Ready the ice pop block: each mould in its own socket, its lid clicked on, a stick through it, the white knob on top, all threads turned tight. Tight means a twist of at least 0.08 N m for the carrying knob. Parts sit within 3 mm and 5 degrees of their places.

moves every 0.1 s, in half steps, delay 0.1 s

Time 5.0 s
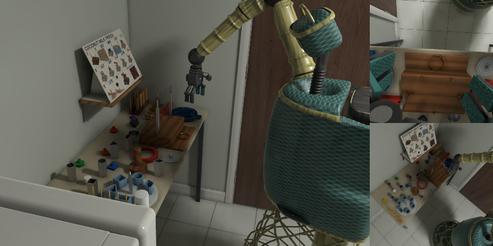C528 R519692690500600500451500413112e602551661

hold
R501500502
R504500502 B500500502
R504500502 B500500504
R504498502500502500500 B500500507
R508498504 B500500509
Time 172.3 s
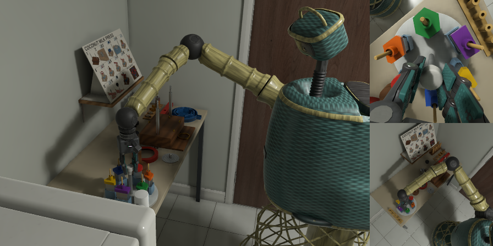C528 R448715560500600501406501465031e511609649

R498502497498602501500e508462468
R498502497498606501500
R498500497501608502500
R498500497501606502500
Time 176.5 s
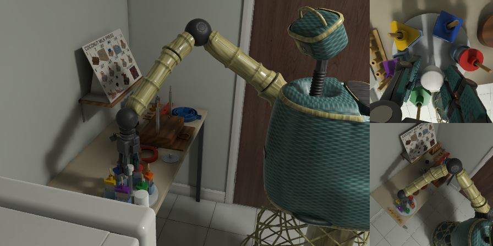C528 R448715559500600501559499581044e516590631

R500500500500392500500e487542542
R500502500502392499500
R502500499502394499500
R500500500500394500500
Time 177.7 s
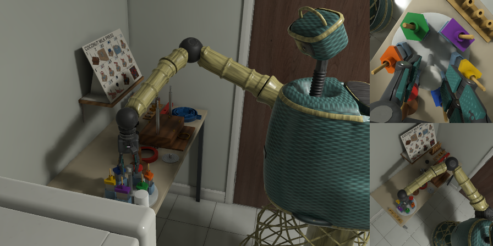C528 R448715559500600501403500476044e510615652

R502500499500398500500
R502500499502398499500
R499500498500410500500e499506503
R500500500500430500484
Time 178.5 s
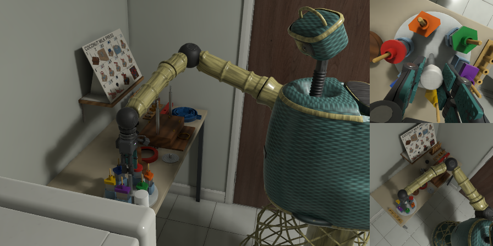C528 R448715560500600500481500402031e509622656

R499500498500554500500
R501500497498584501500
R501500497498602501500
R499500496498606501500
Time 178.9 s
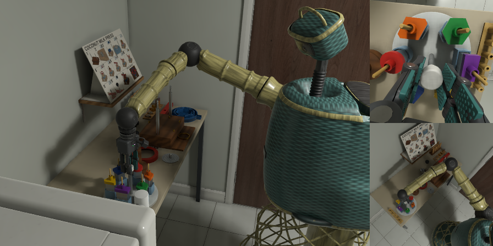C528 R448715560500600501446501416031e510619655

R498500497500606500500e505466479
R498500497498606501500
R498500497498606501500
R499500498498606501500
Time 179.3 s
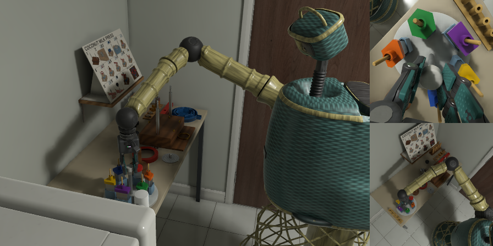C528 R448715560500600501402500481031e511612651

R499500498498606501500e508460473
R498500497500608500500
R498500497500606500500
R498500497499606503500
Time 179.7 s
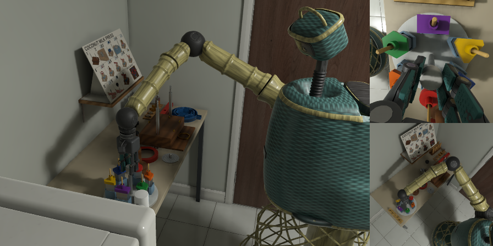C528 R448715560501600500418500557031e512604646

R499500498499588503500
R499500498500560500500
R499500498500542500500
R499500498500536500500
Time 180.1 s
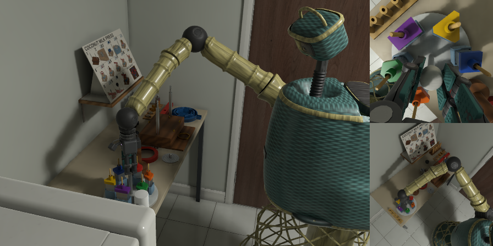C528 R448715560500600501468500595031e514598640

R499500498500536500500
R499500498498536501500e505480479
R499500498499554503500
R501500497501582502500
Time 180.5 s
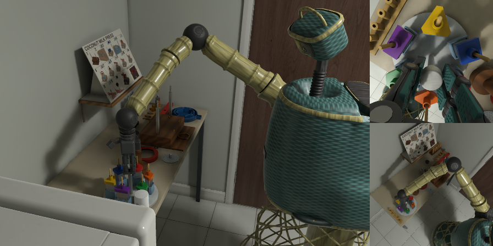C528 R448715560501600500494500600031e515594637

R501500497500600500500
R499500498500604500500
R499500498500606500500
R499500498500606500500e517458433
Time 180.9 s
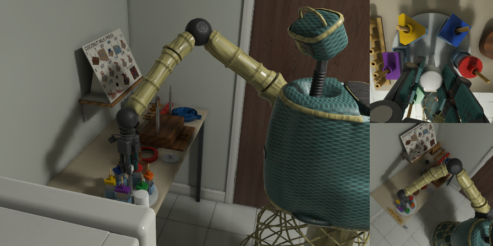C528 R448715560500600500560499580031e518587627

R499500498501604502500
R501500497501604502500
R499500498501604502500
R499500498500604500500
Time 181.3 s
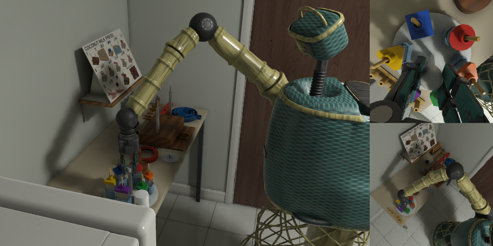C528 R448715560500600500599500512031e521579613

R499500498500590500500e516482446
R499500498501568502500e509492470
R499498498501542502500
hold
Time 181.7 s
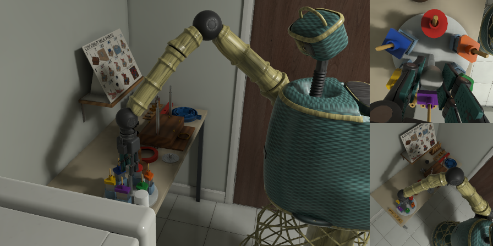C528 R448715560500600501585500447031e524575602

hold
R499498498500500500513
hold
R499500498500494500500
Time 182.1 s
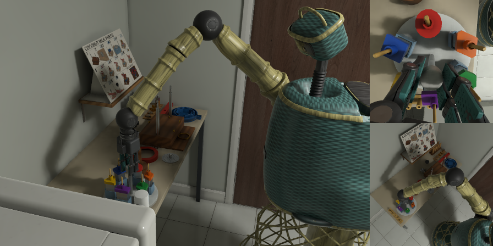C528 R448715559500600501581500441035e525575601

R500500500500482500500
R501500502500466500500
R503500501500434500500
R502500499500406500500
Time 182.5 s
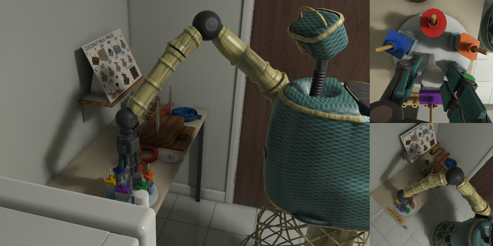C528 R448715559500600501588500452044e524576604

R500500500500394500500
R500500500500392500500
R500500500500394500500e482536563
R499500498500394500500
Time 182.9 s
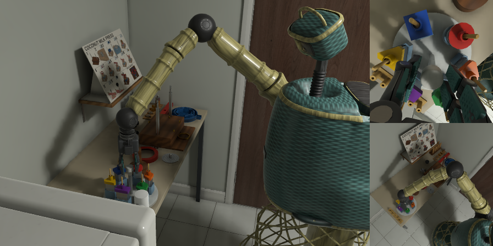C528 R448715559500600501596500528044e520582620

R499500498502392499500
R500500500502392499500
R500500500500394500500
R502500499500392500500e488540547
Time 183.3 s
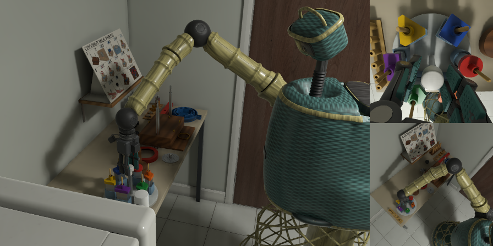C528 R447715559500600501545499589044e516591633

R502500499500392500500
R502500499500392500500
R500500500502392499500
R500500500502392499500
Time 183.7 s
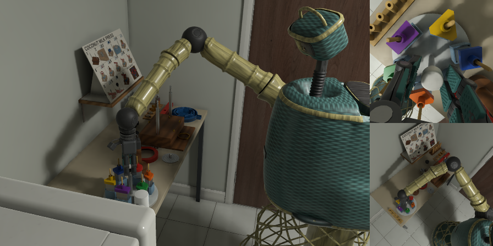C528 R448715559500600500465499594044e513601643

R500500500500394500500e493534526
R502500499500396500500
R502500499500396500500
R500500500502398499500
